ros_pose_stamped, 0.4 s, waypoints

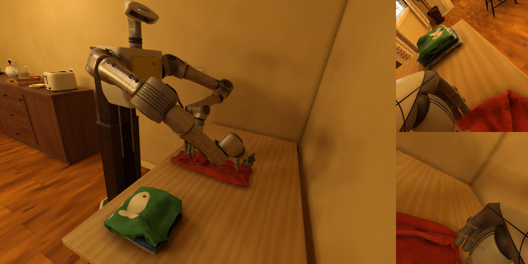R 675 9 832, 1 22 -97, 42 88 21, 28, tips 15 29 135, 25 73 135, 7 73 135, -11 73 131. L 408 -11 836, 0 12 -99, -10 99 12, 23, tips 15 -31 134, 25 -70 135, 7 -71 135, -11 -71 131. Base. Camera 777 -768 1313, -37 84 -39, 90 43 8
right_pose: {position: {x: 0.6746, y: 0.0091, z: 0.8319}, orientation: {x: -0.214, y: -0.970, z: -0.110, w: 0.018}}
right_gripper: {position: 0.0277}
right_thumb: {thumb_x: 0.0149, thumb_y: 0.0288, thumb_z: 0.1346}
right_index: {index_x: 0.0250, index_y: 0.0728, index_z: 0.1353}
right_middle: {middle_x: 0.0068, middle_y: 0.0726, middle_z: 0.1352}
right_ring: {ring_x: -0.0112, ring_y: 0.0732, ring_z: 0.1314}
left_pose: {position: {x: 0.4076, y: -0.0113, z: 0.8364}, orientation: {x: -0.048, y: 0.997, z: 0.061, w: 0.005}}
left_gripper: {position: 0.0235}
left_thumb: {thumb_x: 0.0153, thumb_y: -0.0309, thumb_z: 0.1341}
left_index: {index_x: 0.0250, index_y: -0.0705, index_z: 0.1355}
left_middle: {middle_x: 0.0066, middle_y: -0.0707, middle_z: 0.1351}
left_ring: {ring_x: -0.0113, ring_y: -0.0712, ring_z: 0.1312}
base: {forward: 0.0000, left: 0.0000, turn_left: 0.000}

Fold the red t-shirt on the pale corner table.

right_pose: {position: {x: 0.6651, y: 0.0004, z: 0.8543}, orientation: {x: -0.212, y: -0.974, z: -0.083, w: 0.014}}
right_gripper: {position: 0.0376}
right_thumb: {thumb_x: 0.0139, thumb_y: 0.0238, thumb_z: 0.1336}
right_index: {index_x: 0.0249, index_y: 0.0778, index_z: 0.1353}
right_middle: {middle_x: 0.0068, middle_y: 0.0785, middle_z: 0.1352}
right_ring: {ring_x: -0.0112, ring_y: 0.0789, ring_z: 0.1314}
left_pose: {position: {x: 0.4075, y: -0.0066, z: 0.8540}, orientation: {x: -0.047, y: 0.998, z: 0.031, w: 0.002}}
left_gripper: {position: 0.0215}
left_thumb: {thumb_x: 0.0156, thumb_y: -0.0320, thumb_z: 0.1340}
left_index: {index_x: 0.0250, index_y: -0.0691, index_z: 0.1355}
left_middle: {middle_x: 0.0066, middle_y: -0.0696, middle_z: 0.1352}
left_ring: {ring_x: -0.0113, ring_y: -0.0699, ring_z: 0.1312}
